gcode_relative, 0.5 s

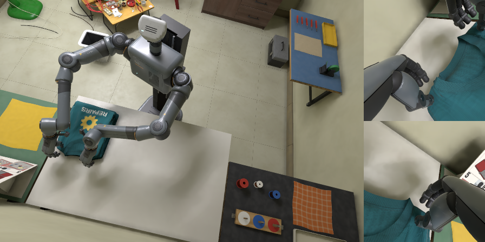R 740 -191 75, -13 -1 -99, 98 17 -13, 29, tips 17 24 124, 26 69 125, 6 69 125, -15 69 121. L 668 -15 76, -15 0 -99, -99 -3 15, 29, tips 17 -24 124, 26 -69 124, 6 -69 125, -15 -69 121. Base. Camera 675 445 1324, -38 -11 -92, -54 83 13

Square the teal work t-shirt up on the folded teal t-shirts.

T1 G91 G1 X16.3 Y5.6 Z-1.3 A1.2 B-8.0 C1.6 S28.9
T2 G91 G1 X15.8 Y7.6 Z-1.1 A0.5 B-9.1 C1.6 S28.9
